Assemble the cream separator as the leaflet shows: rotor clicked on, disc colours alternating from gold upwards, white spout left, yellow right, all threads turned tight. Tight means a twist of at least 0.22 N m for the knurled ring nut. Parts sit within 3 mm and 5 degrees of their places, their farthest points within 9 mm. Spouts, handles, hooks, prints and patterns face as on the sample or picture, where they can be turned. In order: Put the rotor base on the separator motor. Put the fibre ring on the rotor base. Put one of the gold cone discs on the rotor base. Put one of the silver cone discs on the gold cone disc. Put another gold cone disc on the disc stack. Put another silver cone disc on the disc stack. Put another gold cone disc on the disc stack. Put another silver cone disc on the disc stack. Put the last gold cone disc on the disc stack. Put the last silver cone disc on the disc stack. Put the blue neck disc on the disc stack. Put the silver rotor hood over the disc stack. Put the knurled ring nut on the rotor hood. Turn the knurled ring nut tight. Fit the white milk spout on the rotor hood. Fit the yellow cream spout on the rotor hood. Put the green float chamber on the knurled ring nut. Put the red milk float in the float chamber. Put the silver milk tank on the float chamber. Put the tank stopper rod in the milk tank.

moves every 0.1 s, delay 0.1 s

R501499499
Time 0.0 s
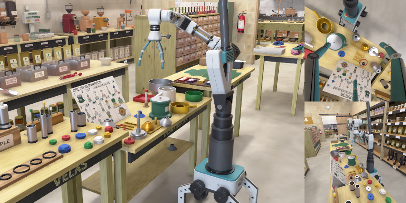C517 R503600753500600500445500417175t500404700i583548700m417548700e551541830

R501496499e495506500
R501489498e491511501
R502480498e489511500
R502472498501500501500e490506497
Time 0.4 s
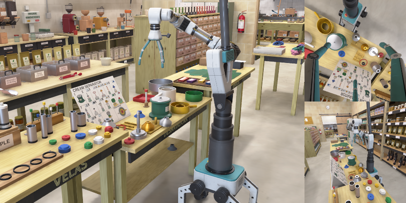C517 R503598753500600500445500417175t500404700i583548700m417548700e550543830

R502467498e492501495
R500467499e494496494
R499469499500500500500e496493495
R500473499e497493495
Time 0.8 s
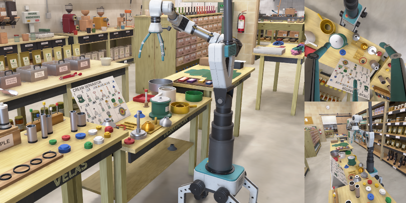C517 R503586753499600500445500417175t500404700i583548700m417548700e547542828

R500478499e496496496
R500486500e495501497
R499494500500500499500e496506499
hold
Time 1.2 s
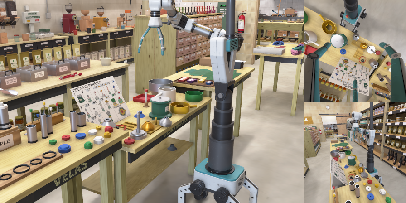C517 R503580753500600500445500416175t500404700i583548700m417548700e546541827

hold
hold
hold
B500501501
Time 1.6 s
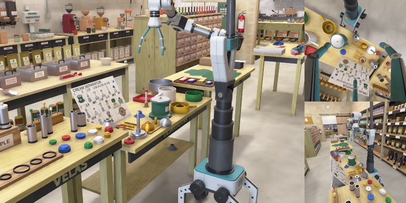C517 R503580753500600500445500416175t500404700i583548700m417548700e545542827

R501499499 B501505509
B503513524
B505523540
B507532553
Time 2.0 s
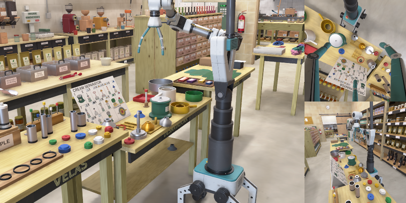C517 R502580747500600499449499414175t500404700i583548700m417548700e541542823

B508538562
B508541569
B507541572
B507540571
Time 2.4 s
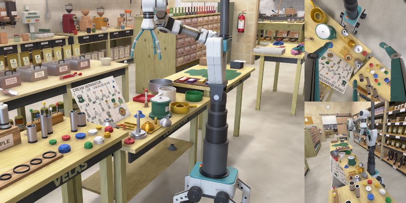C517 R494581711501600500466500406175t500404700i583548700m417548700e520542796

B507537566
B506532557
B505524545
B504516531
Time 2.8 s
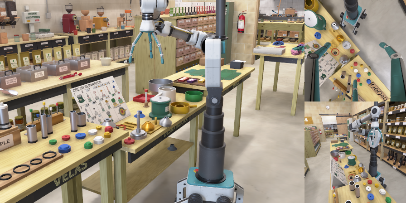C517 R494581676500600501485501401175t500404700i583548700m417548700e502542762

B502508515
hold
hold
hold
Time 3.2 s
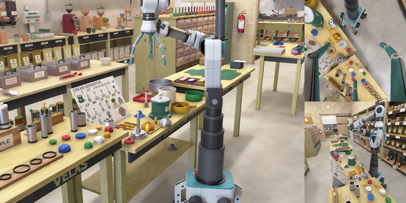C517 R495580673500600500488500401175t500404700i583548700m417548700e500542759

hold
hold
hold
hold
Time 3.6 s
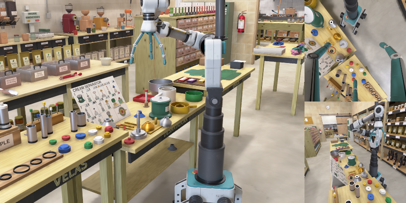C517 R495580673500600500488500401175t500404700i583548700m417548700e500542757

hold
hold
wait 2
R501500498499499500500
R500502496497498500500
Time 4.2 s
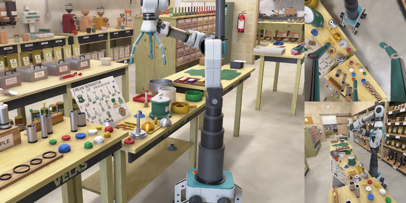C517 R495580672500600500488500401175t500404700i583548700m417548700e500542757

R499504493495497499500e497506504
R498506491493496499500e497505509
R497507489491495499500e496506510
R496507487489494500500e495510514
